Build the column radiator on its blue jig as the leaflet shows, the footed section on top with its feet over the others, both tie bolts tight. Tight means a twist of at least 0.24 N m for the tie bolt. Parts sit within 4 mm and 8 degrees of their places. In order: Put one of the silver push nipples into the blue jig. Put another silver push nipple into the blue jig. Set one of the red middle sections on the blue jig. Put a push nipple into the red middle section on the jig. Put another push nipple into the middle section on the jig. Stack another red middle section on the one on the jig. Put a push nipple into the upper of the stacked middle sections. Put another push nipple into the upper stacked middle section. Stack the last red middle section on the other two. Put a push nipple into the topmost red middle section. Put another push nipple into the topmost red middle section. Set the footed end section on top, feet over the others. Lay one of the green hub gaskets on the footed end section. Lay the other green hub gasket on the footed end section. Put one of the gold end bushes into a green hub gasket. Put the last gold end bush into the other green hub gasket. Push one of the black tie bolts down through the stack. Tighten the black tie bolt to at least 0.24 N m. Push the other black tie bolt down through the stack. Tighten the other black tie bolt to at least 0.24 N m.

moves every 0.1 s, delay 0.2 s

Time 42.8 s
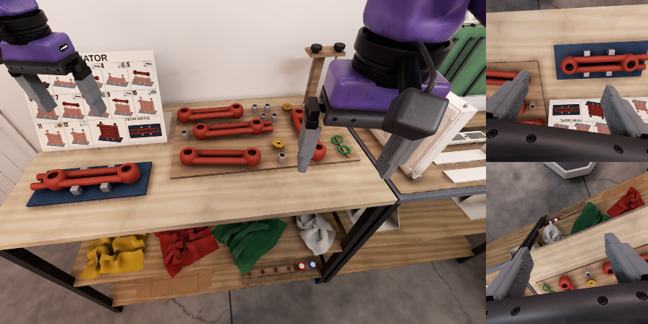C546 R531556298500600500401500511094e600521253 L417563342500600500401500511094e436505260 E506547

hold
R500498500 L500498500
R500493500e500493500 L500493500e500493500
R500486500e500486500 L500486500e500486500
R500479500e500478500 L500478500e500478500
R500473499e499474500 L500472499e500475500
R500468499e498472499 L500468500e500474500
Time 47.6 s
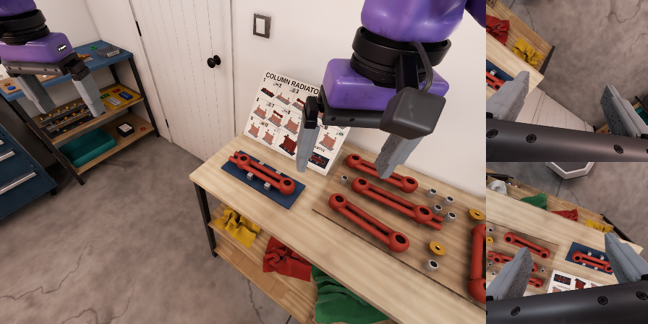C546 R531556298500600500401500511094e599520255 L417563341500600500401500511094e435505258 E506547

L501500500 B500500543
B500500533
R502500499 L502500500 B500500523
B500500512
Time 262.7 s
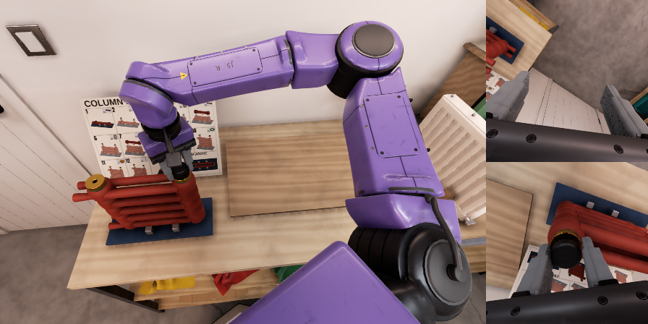C551 R461608327500600500426500433035e544545333 L363561267500600500416500446094e429503214 E467552

R499500500500550500500e500506503
R499500500500565500500
R499500500500571500500
R500500500500571500500
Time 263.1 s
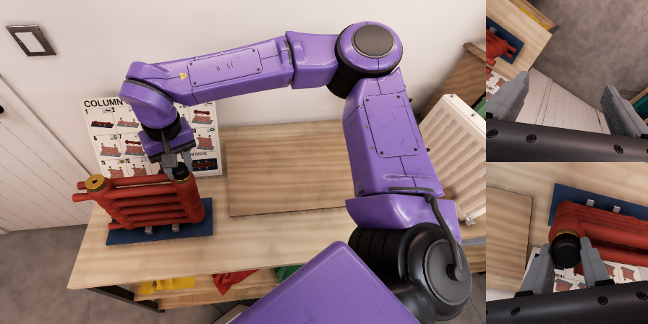C551 R461609327500600500405500470035e545546334 L363561267500600500416500446094e429503215 E467552

R500499500500571500500
R500499500500571500500
R500499500500571500500
R500499500500571500500
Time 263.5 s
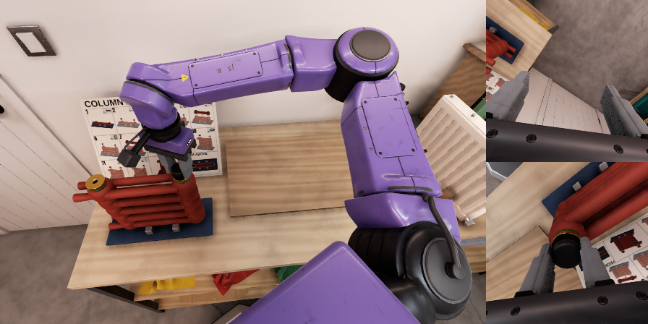C551 R462609327500600500414500552035e545548334 L364561267500600500416500446094e429503214 E467552

R500499500500571500500e501509503
R500499499500571500500
R500499499500571500500
R500499499500571500500
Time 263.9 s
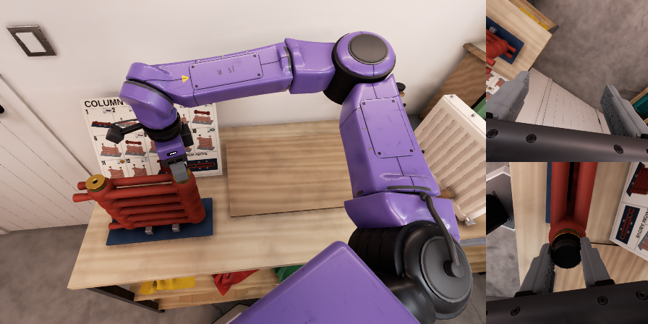C551 R461609327500600500482500598035e545550335 L364561267500600500416500446094e429503214 E467552

R500499499500571500500
R500499499500571500500
R500499499500571500500
R500499499500571500500
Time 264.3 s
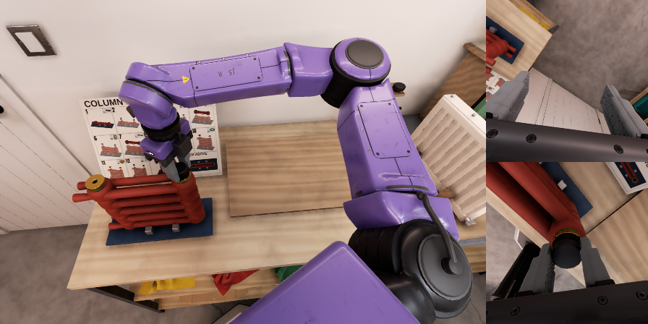C551 R461609327500600500562500578035e545552336 L363561267500600500416500446094e429503214 E467552

R500499499500571500500
R500499499500571500500
R500499499500571500500e500512503
R500499499500571500500
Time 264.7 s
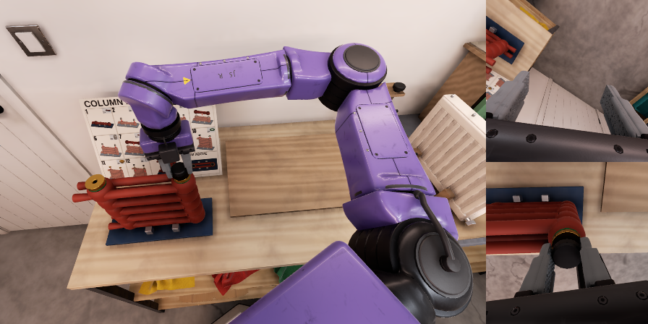C551 R461609327500600500600500505035e545555336 L363561267500600500416500446094e429503214 E467552

R499499499500571500500
R499499499500571500500
R499499499500571500500
R499499499500571500500
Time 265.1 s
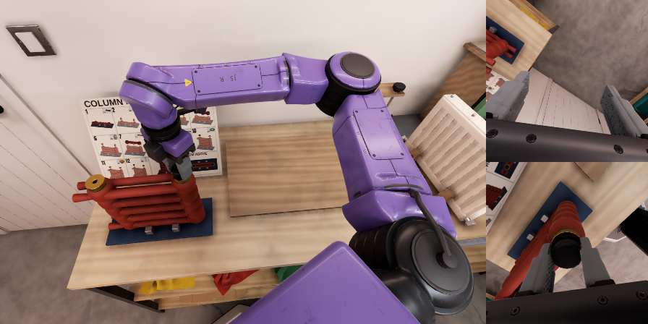C551 R461609327500600500570500428035e544559337 L363561267500600500416500446094e429503214 E467552

R499499499500567500500
R499499499500548500500
hold
hold
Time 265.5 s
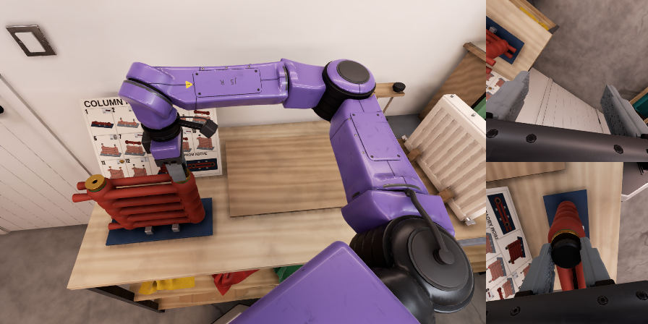C551 R461609327500600500499500400035e544562338 L363561267500600500416500446094e429503214 E467552

hold
hold
R499498499500495500514
R499498499500488500512
R499499499500468500500
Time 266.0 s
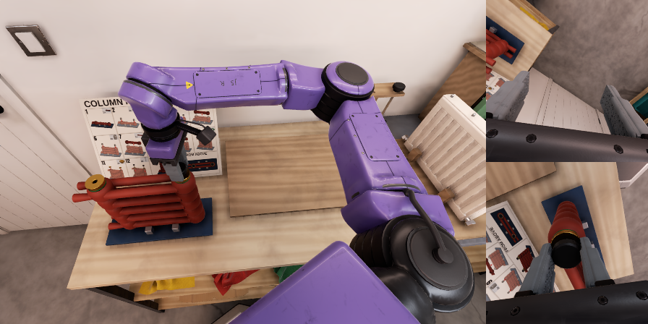C551 R461609327500600500492500400035e544562338 L363561267500600500416500446094e429503214 E467552

R500500500500449500500
R501500500500435500500
R501500501500430500500
R501500500500429500500
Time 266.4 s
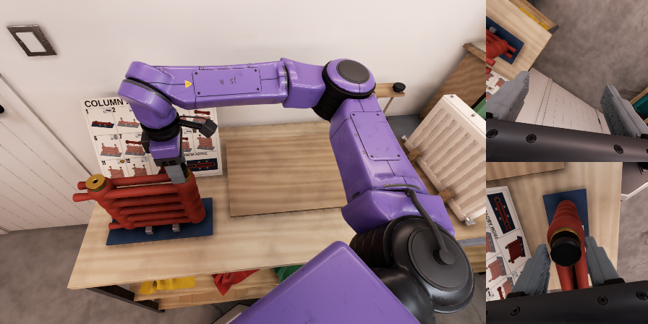C551 R461608327500600500532500405047e544560338 L363561267500600500416500446094e429503215 E467552

R500500500500429500500
R500500500500429500500
R500500500500429500500
R500500500500429500500e502495499
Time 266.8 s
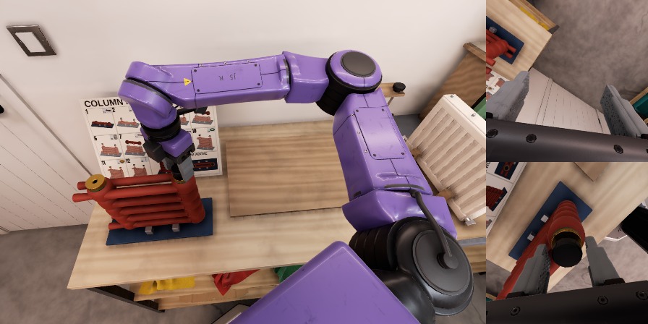C551 R461609327500600500592500462047e544556337 L363561267500600500416500446094e429503214 E467552

R500499500500429500500
R500500500500429500500
R500500500500429500500
R500500500500429500500
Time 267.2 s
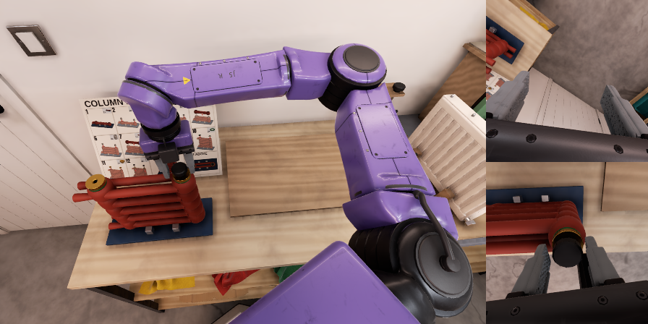C551 R461609327500600500590500544047e544554336 L363561267500600500416500446094e429503214 E467552

R500499499500429500500
R500500500500429500500
R500500500500430500500
R500500500500429500500
